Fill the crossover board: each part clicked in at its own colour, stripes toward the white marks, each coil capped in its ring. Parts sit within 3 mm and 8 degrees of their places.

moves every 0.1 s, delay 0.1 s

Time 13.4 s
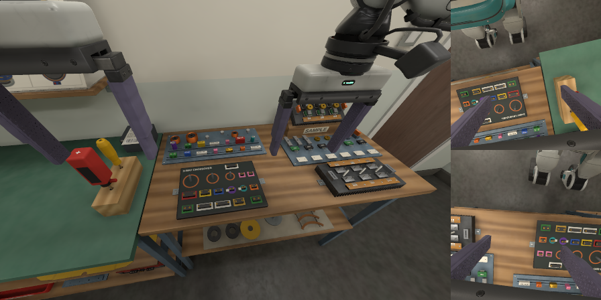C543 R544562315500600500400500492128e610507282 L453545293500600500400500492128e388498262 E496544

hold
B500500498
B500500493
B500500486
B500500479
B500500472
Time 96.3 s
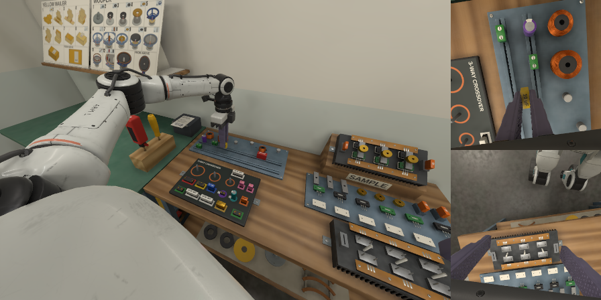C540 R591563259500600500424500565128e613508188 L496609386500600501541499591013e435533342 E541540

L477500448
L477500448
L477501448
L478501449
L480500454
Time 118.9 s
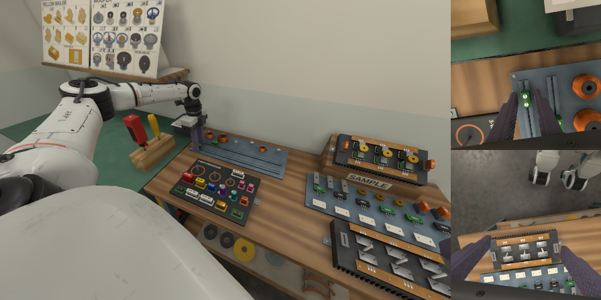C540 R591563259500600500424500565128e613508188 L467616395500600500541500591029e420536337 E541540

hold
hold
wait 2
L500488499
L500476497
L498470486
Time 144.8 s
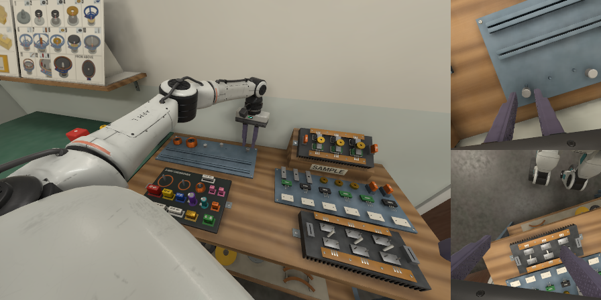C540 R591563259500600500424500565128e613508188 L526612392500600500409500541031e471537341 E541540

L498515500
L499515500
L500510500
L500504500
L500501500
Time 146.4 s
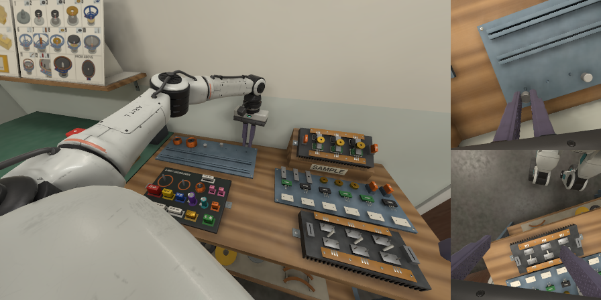C540 R591563259500600500424500565128e613508188 L523608389500600501409500541016e466534342 E541540

L467489463
L464496460
L463499459e449495494
L463500459
L464500459
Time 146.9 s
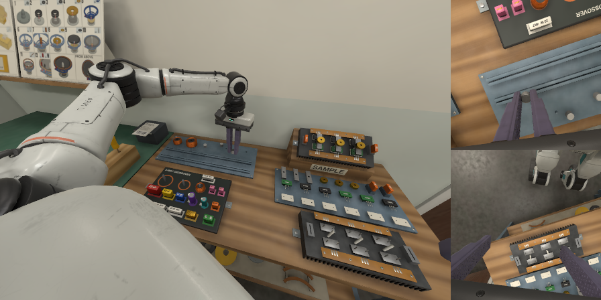C540 R591563259500600500424500565128e613508188 L505603368501600501409500541016e437528342 E541540

L463501459
L463500459
L463500460
L464501461
L468503465
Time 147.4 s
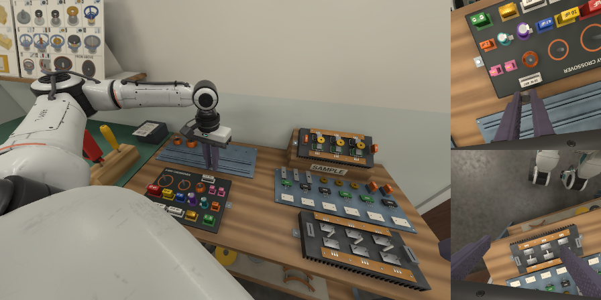C540 R591563259500600500424500565128e614508188 L483603344501600501409500541016e409534331 E541540

L474507471
L485513484
L495517495
L499512500
hold
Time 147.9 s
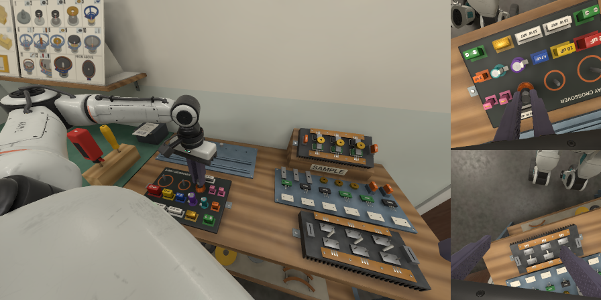C540 R591563259500600500424500565128e613508188 L476609336500600500409500541016e402537326 E541540

L500500500
hold
hold
L501502500
L501504500
L500505500
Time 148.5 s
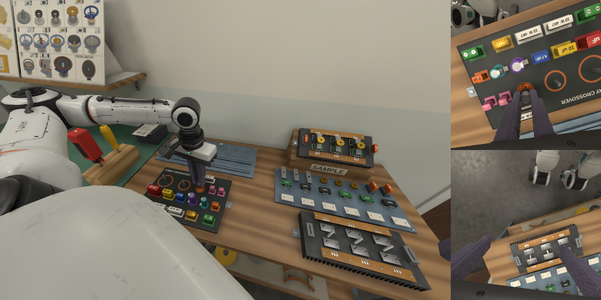C540 R591563259500600500424500565128e614508188 L476610336500600500409500541016e402538326 E541540

L500505500
L500508500
L500512500
L500512500
L500513500
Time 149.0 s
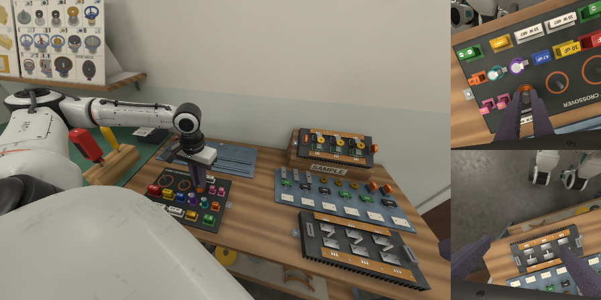C539 R591563259500600500424500565128e614508189 L476613336500600500409500541016e402538327 E541540

L500514500
L500513500
L500506500
L500499500
L500498500
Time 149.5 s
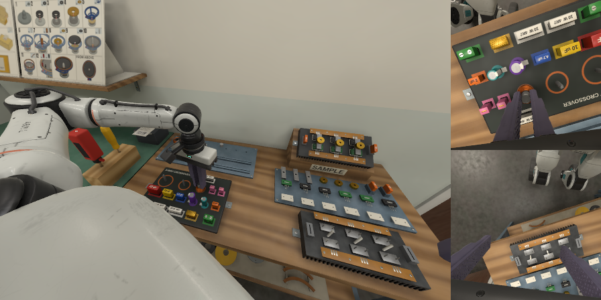C540 R591563259500600500424500565128e614508188 L476613336500600500409500541016e402538327 E541540

hold
hold
hold
L500498500500500500511
hold
hold
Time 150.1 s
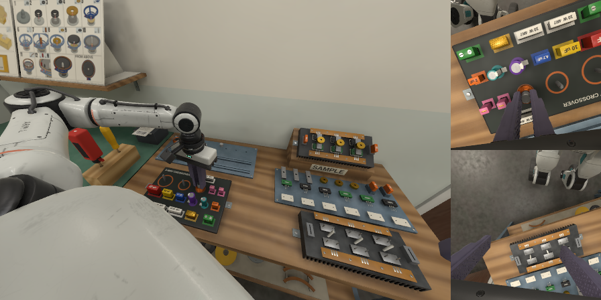C540 R591563259500600500424500565128e613508188 L476613336500600501409499541016e402538326 E541540

hold
hold
hold
L500498500
L500488500
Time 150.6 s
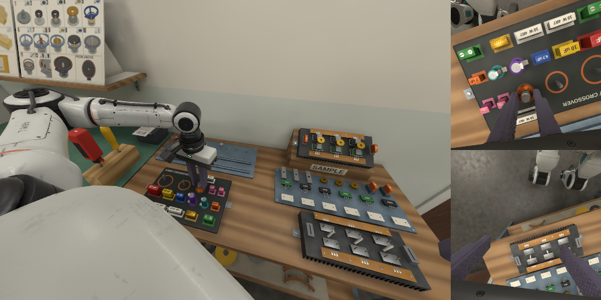C540 R591563259500600500424500565128e614508188 L476612336500600500409500541027e402538326 E541540

L499480504500502500500
L494484520499513500500
L489492538499525500540
L486497548500529500540
Re500500499 L485499552501530500540e503496502
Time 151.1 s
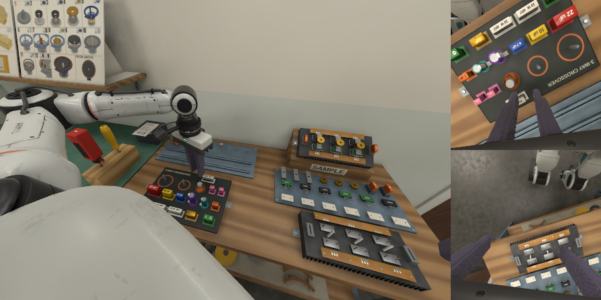C540 R591563259500600500424500565128e614508188 L473605347500600499422501562029e401538325 E541540

L485500553501531500530
L485500554501531500500
L484501554501531501500
L485501555501531501500
L486501555501530500500
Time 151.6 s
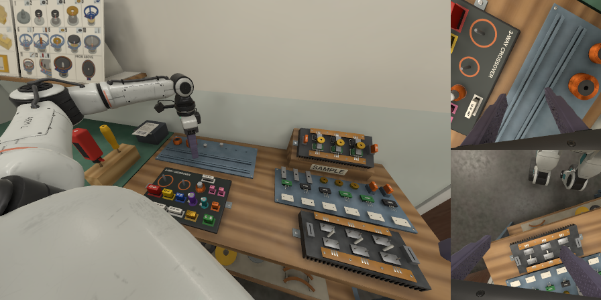C540 R591563259500600500424500565128e613508188 L464605376500600499469501595070e405535329 E541540

L486500554502530500500
L486501549502531500500e526494514
L488503541502529501500e526495513
L493508528502518501500
L497513513
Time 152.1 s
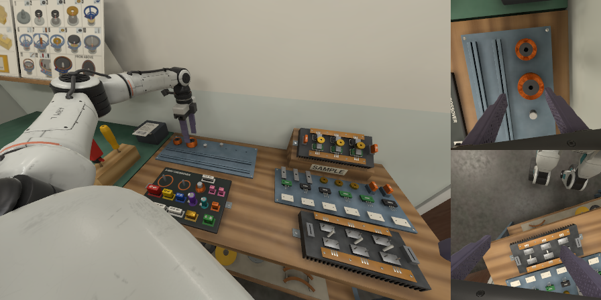C540 R591563259500600500424500565128e613508188 L456607403500600499524501597070e421533337 E541540

L499510505
L500504502501500500500
hold
hold
L500508499
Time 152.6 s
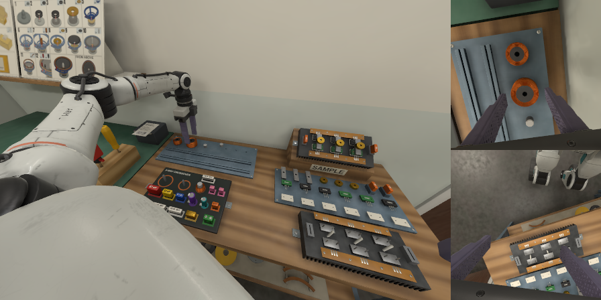C540 R591563259500600500424500565128e613508188 L456610404500600500525500597070e421534338 E541540

L499516499
L499516499
L500511500
L500506500
hold
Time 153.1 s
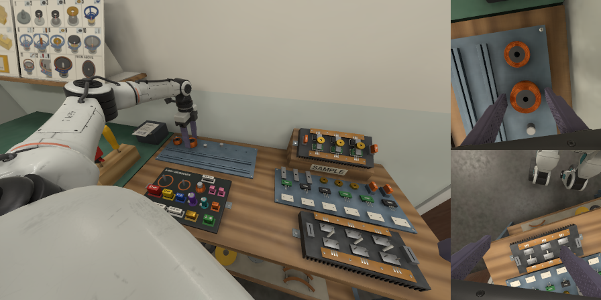C540 R591563259500600500424500565128e613508188 L456616404500600500525500597070e421536338 E541540

hold
L500500500500500500460
L500500500500500500460
L500500500500500500460
L500500500500500500460
L500500500500500500490
L500500500500500500490
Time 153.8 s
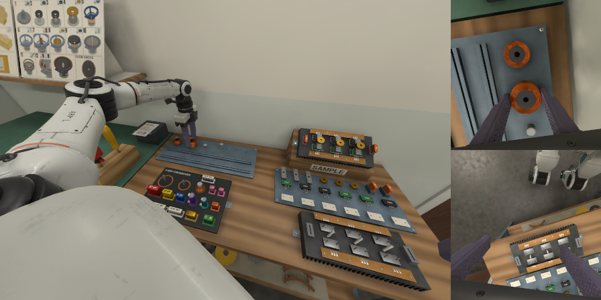C540 R591563259500600500424500565128e613508188 L456616404500600500525500597055e421537338 E541540

L500500500500500500490
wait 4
L500489500
L500477498
L498468488
L494467476
L490475464
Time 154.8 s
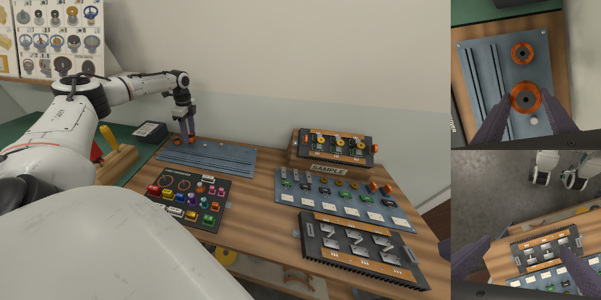C540 R591563259500600500424500565128e613508188 L455606400500600501525500597055e418534336 E541540

L488486455
L487494451
L487498450
L487500449
L487500449e472517469
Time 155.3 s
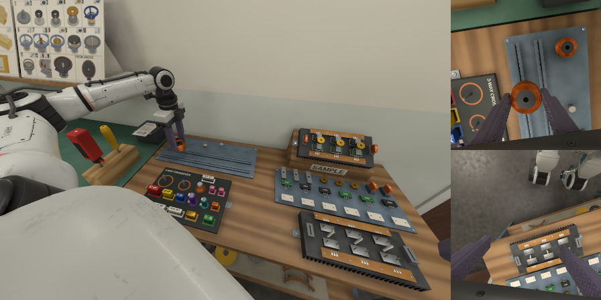C540 R591563259500600500424500565128e614508188 L448601375500600501525499597055e398538323 E541540

L487499449e475521468
L487500449
L488500454
L489501461
L494507477
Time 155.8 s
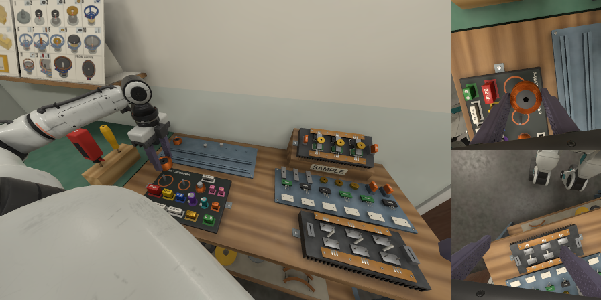C540 R591563259500600500424500565128e614508188 L442601349500600501524499597055e384548305 E541540

L498513491
L500511498
hold
L500499500
hold
hold
